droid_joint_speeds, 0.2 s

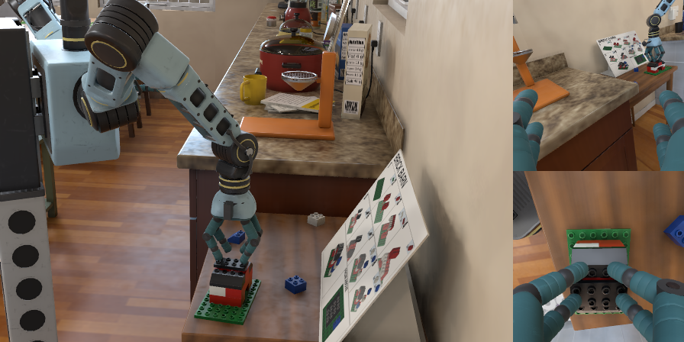R joints 13 132 -48 136 105 -42 53, 260 -424 90, 0 -1 -100, 80 -60 1, 17, tips 18 -17 129, 19 16 129, -19 26 131, -19 -25 131. L joints 30 128 -80 120 23 79 117, 283 340 242, 42 -91 -7, -89 -40 -21, 112, tips 19 66 131, 19 -66 131, -19 -66 131, -19 66 131. Torso joints 632. Base. Camera -182 -1474 682, 40 85 -35, 91 -41 3

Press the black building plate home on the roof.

[0.02, 0.02, 0.01, 0.01, 0.03, -0.02, -0.01, 0.90, 0.000, 0.012, 0.001, 0.000, -0.016, -0.004, 0.000, -0.014, -0.005, 0.000, 0.015, -0.005, 0.00, 0.00, 0.00, 0.00, 0.00, 0.00, 0.00, 0.00, 0.000, 0.000, 0.000, 0.000, 0.000, 0.000, 0.000, 0.000, 0.000, 0.000, 0.000, 0.000, 0.000, 0.000, 0.000, 0.00]
